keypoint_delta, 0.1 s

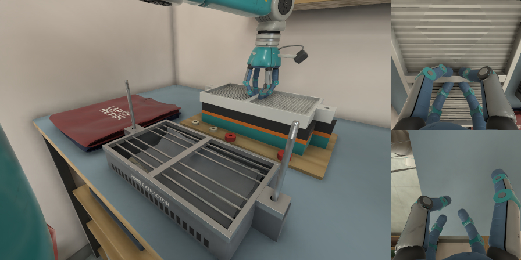R 313 22 43, 0 100 0, 100 0 10, 20, tips 0 -20 123, 75 0 122, 0 14 124, -32 0 123. L 184 145 514, -1 100 -1, 7 -1 -100, 17, tips 0 16 122, 16 0 122, 0 -15 122, -15 0 122. Base. Head 47 27. Camera 250, 0 45 89, 100 0 0

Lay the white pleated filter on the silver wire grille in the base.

R500500500496500500505500500t500500500i500500500m500500500r500500500 L500496500498499514501499484t500485491i476500486m500523486r524500485 B500500500 E499500
